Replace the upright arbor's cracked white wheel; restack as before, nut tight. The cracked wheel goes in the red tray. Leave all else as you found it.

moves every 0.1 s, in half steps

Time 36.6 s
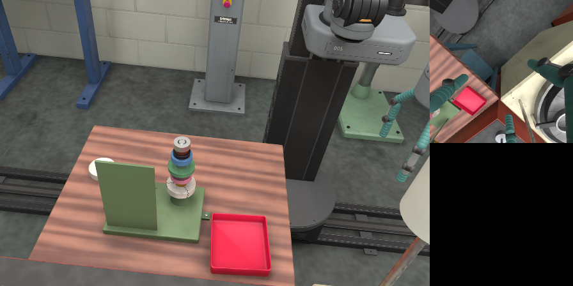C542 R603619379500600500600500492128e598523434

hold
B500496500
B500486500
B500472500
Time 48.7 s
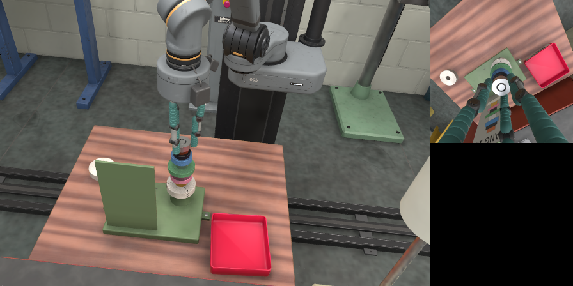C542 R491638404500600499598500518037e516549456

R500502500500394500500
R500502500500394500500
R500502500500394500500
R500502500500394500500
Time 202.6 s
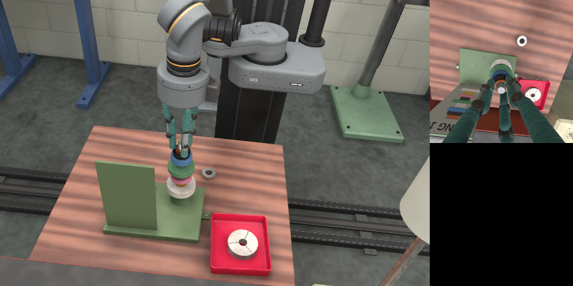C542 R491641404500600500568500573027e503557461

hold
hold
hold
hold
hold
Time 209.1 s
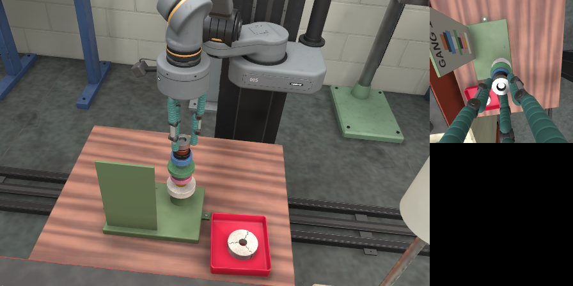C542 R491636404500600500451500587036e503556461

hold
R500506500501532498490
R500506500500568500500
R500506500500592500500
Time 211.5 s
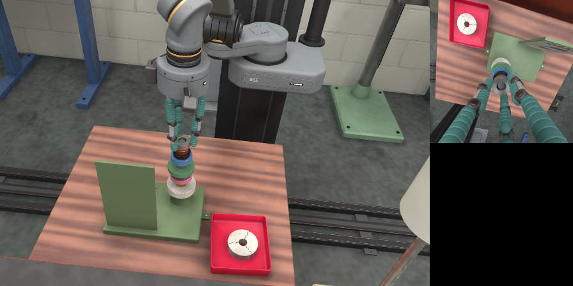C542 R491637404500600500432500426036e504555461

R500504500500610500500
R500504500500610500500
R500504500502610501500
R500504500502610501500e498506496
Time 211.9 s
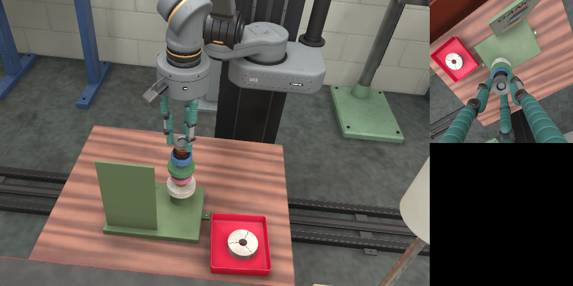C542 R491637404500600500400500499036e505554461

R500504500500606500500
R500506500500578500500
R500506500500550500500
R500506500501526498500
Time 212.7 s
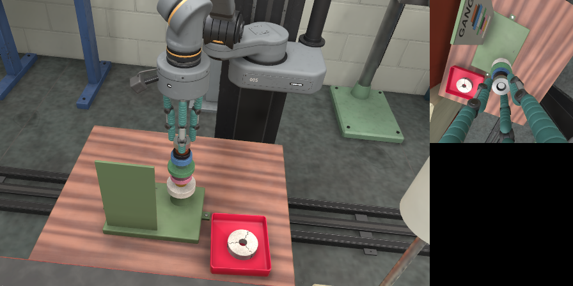C542 R491637404500600500409500542038e504555461

R500500500501432498500
R500498500500404500500
R500500500500392500500
R500500500500390500500
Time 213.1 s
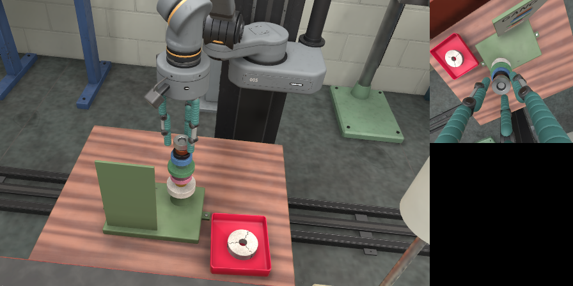C542 R491636404500600500404500473047e504555461

R498500499500390500500
R500500500500390500500
R500500500500390500500
R500500500500390500500
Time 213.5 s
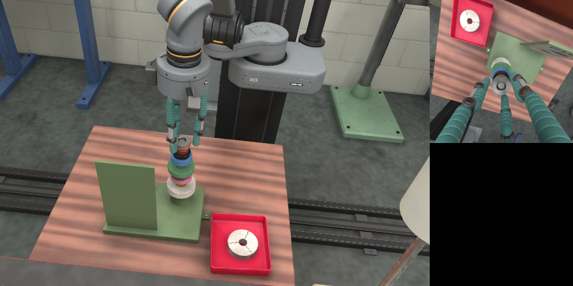C542 R490636404500600500455500411047e504555461

R500500500500390500500e495506504
R500500500500390500500
R499500502500390500500
R501500498501390498500
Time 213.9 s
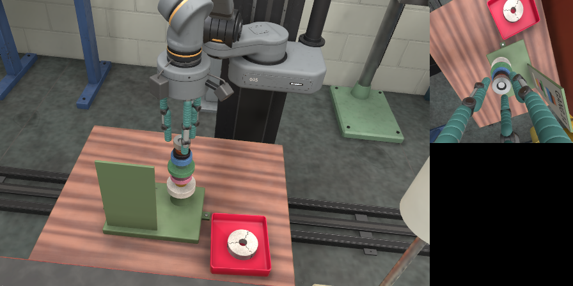C542 R490636404499600500537500407047e504555461

R501500498501390498500
R500500500500390500500
R499500502498388499500
R500500500500390500500
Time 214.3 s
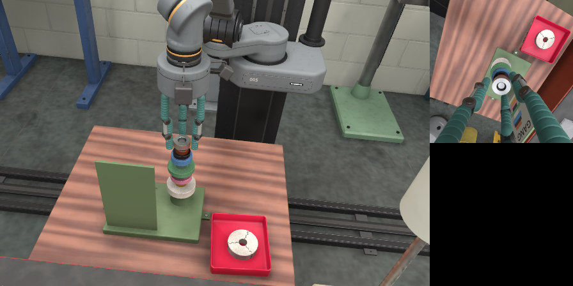C542 R490636404500600499593500465047e504555461

R498500499500390500500
R501500498500390500500e496508499
R500500500500390500500
R499500502500388500500
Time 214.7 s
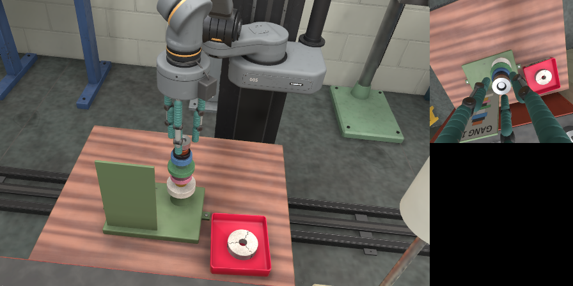C542 R490636404500600499589500545047e503556461

R500500500501388498500
R501502498500390500500
R500502500500390500500
R500500503500388500500
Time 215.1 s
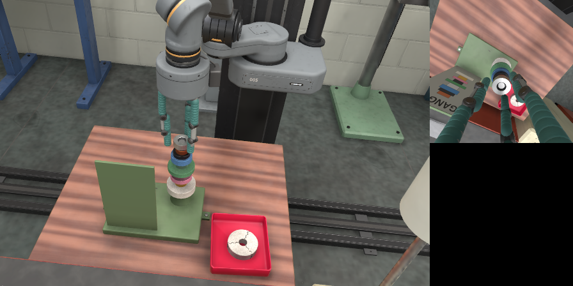C542 R490637404501600500526500597047e503556461

R500500500500390500500
R500500500500392500479
R500500500500402500500
R500500500500426500500
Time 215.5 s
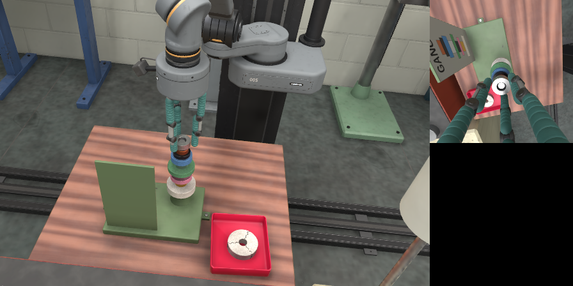C542 R491637404501600500452500588037e503556461

R500500500500486500500e497506500
R500500500500550500500
R500500500500588500500
R500500500502604501500
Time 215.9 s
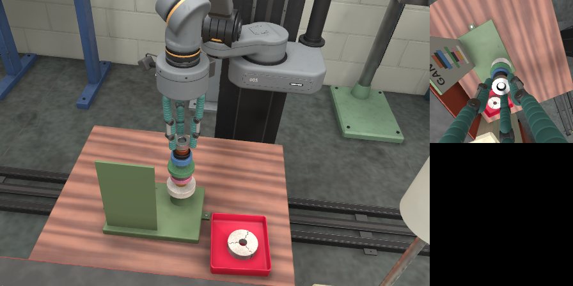C542 R491637404501600500479500598036e503556461

R500500500502610501500
R500500500502612501500
R500500500502612501500e498504499
R500500500502612501500
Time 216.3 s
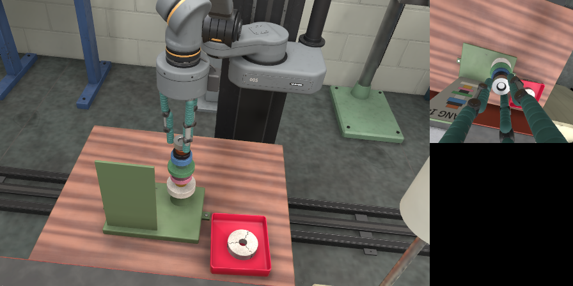C542 R491637404500600499559500581036e503556461

R500500500502610501500
R500500500502610501500
R500500500502610501500
R500500500502612501500
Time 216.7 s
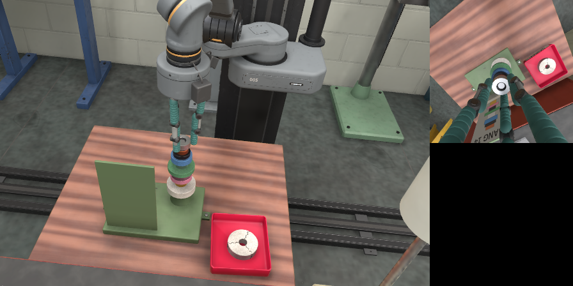C542 R491637404500600499600500500036e504555462

R500500500503610500500
R500498500501610498500e498504496
R500498500500610500500
R500498500500610500500
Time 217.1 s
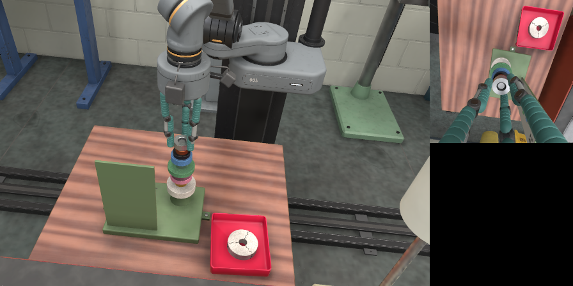C542 R491637404500600499568500426036e504555462

R500498500501612498500
R500498500501612498500
R500498500500612500500e497504498
R500498500500610500500
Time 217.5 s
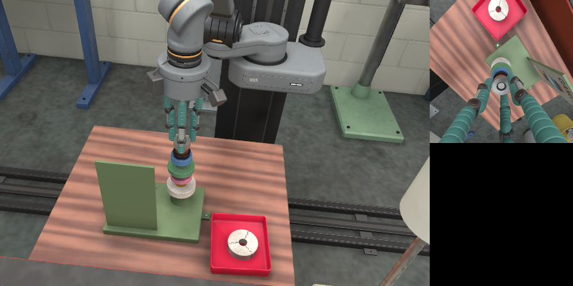C542 R491637404499600500490500400036e504555461

R500498500501610498500
R500498500500610500500
R500498500500610500500
R500498500500612500500
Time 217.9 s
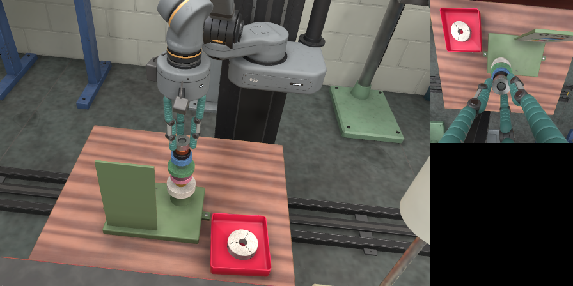C542 R491637404500600500420500440036e504555461

R500498500500612500500
R500498500500610500500
R500498500500610500500
R500498500500606500500e497504500
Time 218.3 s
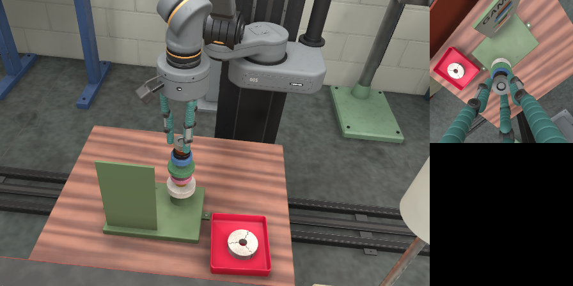C542 R491637404500600500402500519036e505554460

R500498500500580500500
R500500500500548500500
R500500500500522500500
R500500500500508500500
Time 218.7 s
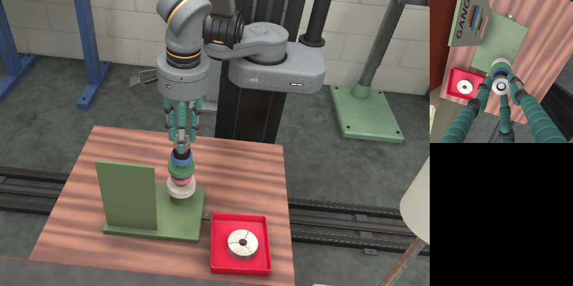C542 R491637404500600500413500549036e504555460

hold
hold
R500500500500484500512
R500500500500464500500
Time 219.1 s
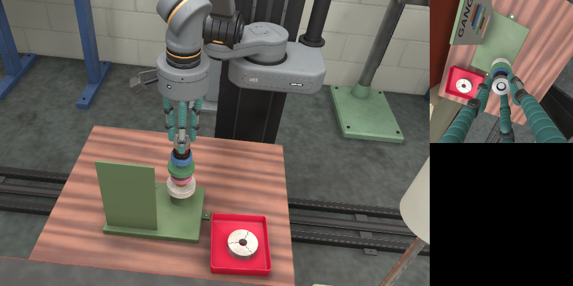C542 R491637404500600500411500546036e504555460

R500500500500432500500
R500500500500404500500
R500500500500392500500
R500500500500390500500
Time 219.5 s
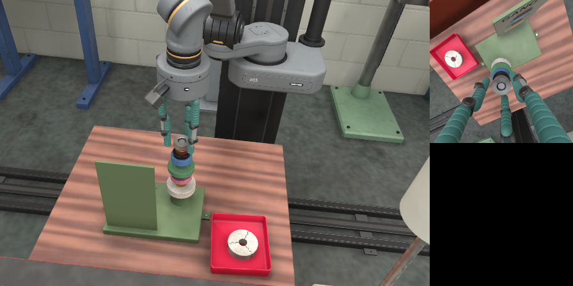C542 R491637404500600500404500473048e504555460

R500500500500390500500
R500500500500388500500
R500500500500388500500
R500500500500390500500e495506504
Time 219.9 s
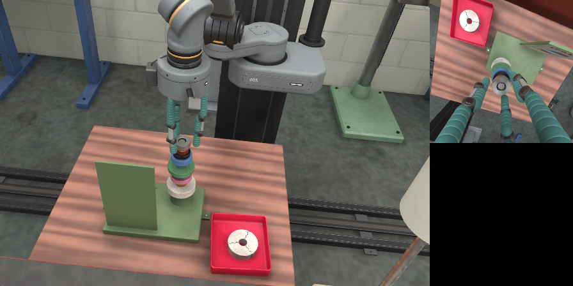C542 R491637404499600500446500416048e505555461

R500500500501390498500
R499500502501388498500
R501500498498388499500
R501500498498390499500
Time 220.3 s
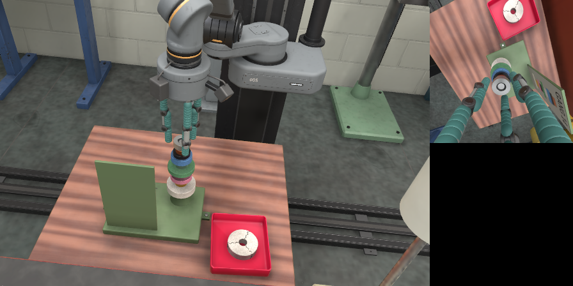C542 R491637404500600500537500407048e504555461

R499498502500390500500
R500500500500390500500
R500500500500390500500
R500500500500390500500
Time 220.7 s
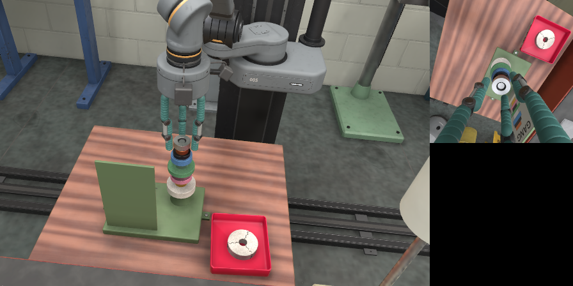C542 R491637404500600499589500455048e504555461

R500500500500390500500
R500500500500390500500e496508499
R500500500500390500500
R499500502500388500500
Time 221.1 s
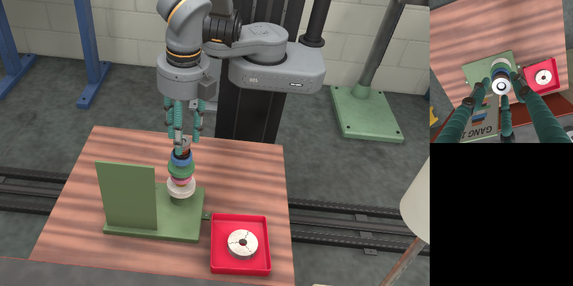C542 R490637404500600499589500545048e503556461

R500500500500388500500
R501500498500390500500
R500500500500390500500
R500500500500390500500
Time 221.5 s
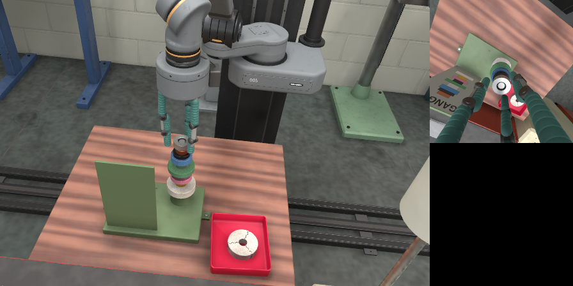C542 R491637404501600500526500597048e503556461

R500500500502390501500
R500500500500392500478
R500500500500402500500
R499500502500426500500
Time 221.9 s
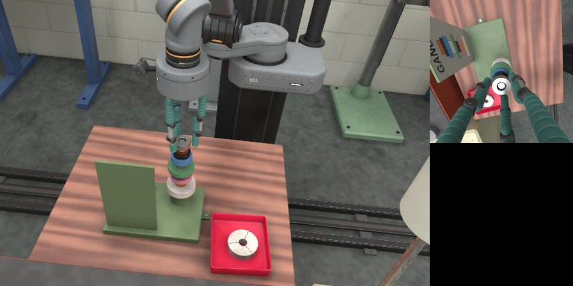C542 R491637404500600500452500588039e504556461

R500500500500486500500e496506502
R500500500500550500500
R500500500500588500500
R500500500500604500500
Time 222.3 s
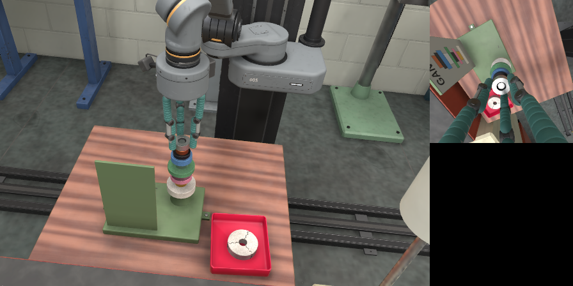C542 R491637404501600500489500599036e503556461

R500500500500610500500
R500500500502612501500
R500500500502610501500
R500500500502612501500e498504499
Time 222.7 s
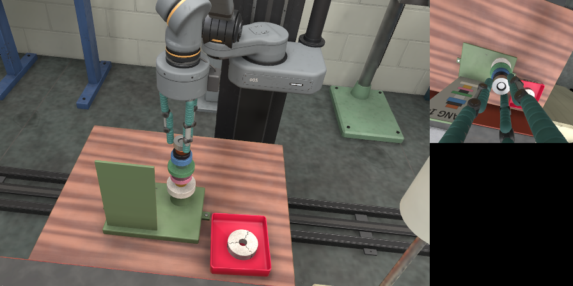C542 R491637404500600500567500574036e504555461

R500500500502610501500
R500500500502610501500
R500500500502612501500
R500500500502610501500
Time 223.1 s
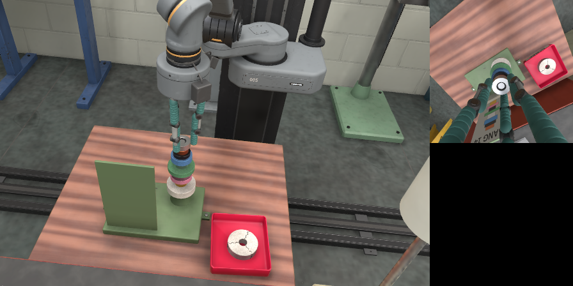C542 R491637404500600499600500501036e503555462

R500500500502610501500
R500500500502612501500
R500500500501612498500e498504496
R500500500501612498500
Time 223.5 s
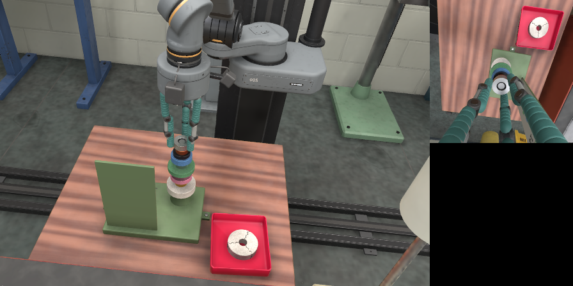C542 R491637404500600499567500426036e504555461

R500500500501610498500
R500500500501610498500
R500500500501612498500
R500500500501612498500e497504498
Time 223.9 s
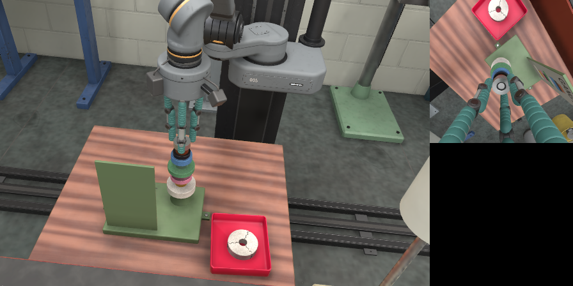C542 R491637404499600500501500400036e504555461

R500500500501610498500
R500500500500610500500
R500500500500610500500
R500498500500610500500
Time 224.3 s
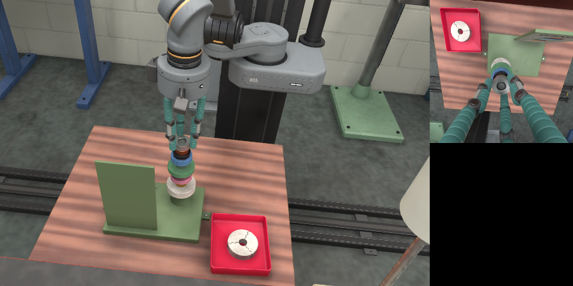C542 R491637404499600500427500432036e504555461

R500498500500612500500
R500498500500610500500e496504499
R500498500500612500500
R500498500500606500500
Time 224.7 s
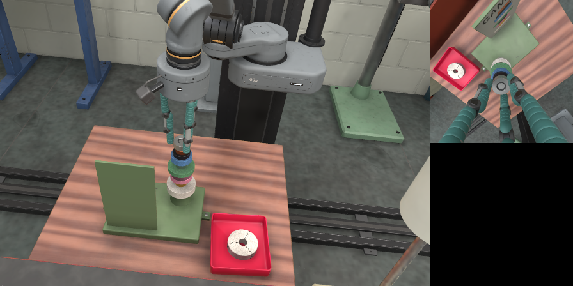C542 R491637404500600500402500519036e504555460

R500500500500580500500
R500500500500550500500
R500502500500524500500
hold
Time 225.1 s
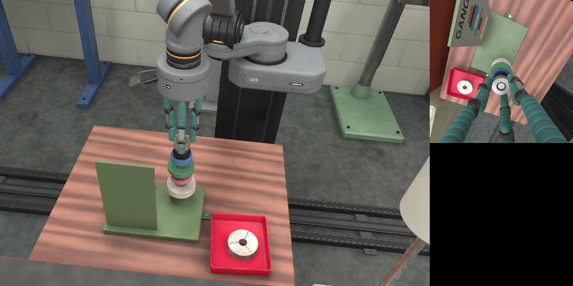C542 R491637404500600500413500550036e504555460

hold
R500500500500484500512
R500500500500464500500
R500500500500432500500
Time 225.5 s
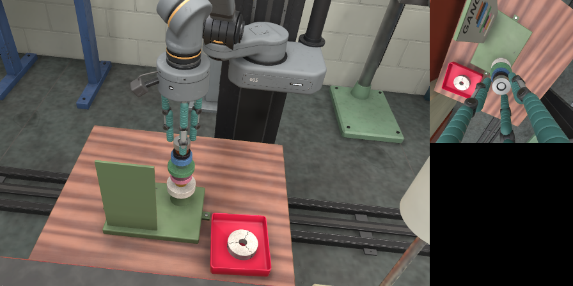C542 R491637404500600500405500532046e504555460

R500498500500404500500
R500498500500392500500
R500500500498390499500
R500502500498390499500
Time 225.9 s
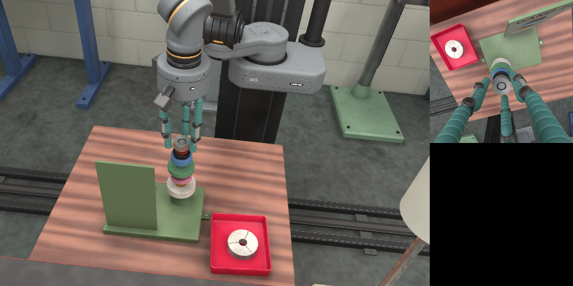C542 R491637404500600500411500454048e504555461

R500500500500388500500
R500500500500388500500e496508499
R500500500500390500500
R499500502500390500500
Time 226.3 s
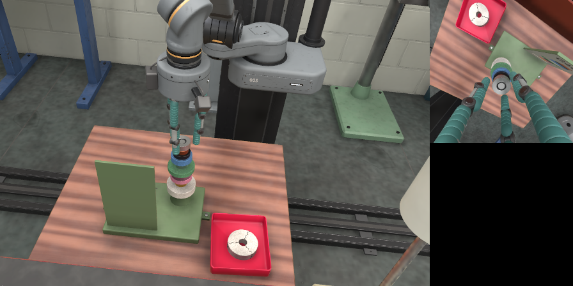C542 R490637404500600500475500403048e504555461

R498500499500388500500
R501500498500390500500
R500500500500390500500
R500500500500390500500
